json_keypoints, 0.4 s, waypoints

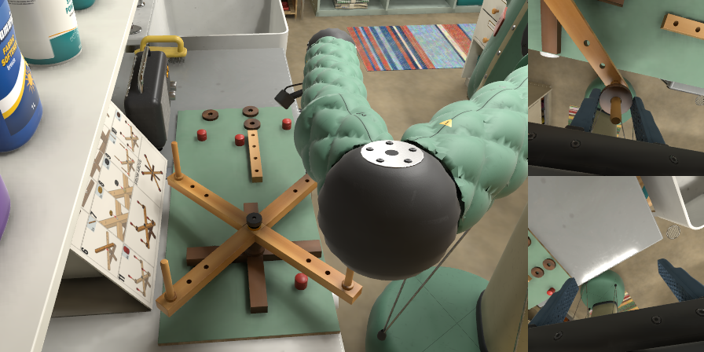R 733 -333 270, 0 0 -100, 0 -100 0, 110. L 471 220 153, 0 0 -100, 31 -95 0, 43. Camera 399 1017 769, 17 -73 -66, -97 -24 1
{"right": {"points": [733.2, -332.5, 390.2, 732.9, -267.7, 270.1, 732.9, -397.7, 270.3]}, "left": {"points": [471.1, 220.0, 272.6, 480.8, 190.1, 152.6, 461.3, 249.8, 152.6]}}

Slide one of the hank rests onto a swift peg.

{"right": {"points": [733.0, -332.3, 390.3, 732.9, -267.5, 270.2, 732.8, -397.5, 270.4]}, "left": {"points": [471.0, 220.5, 259.7, 480.0, 193.0, 139.7, 461.9, 248.0, 139.7]}}
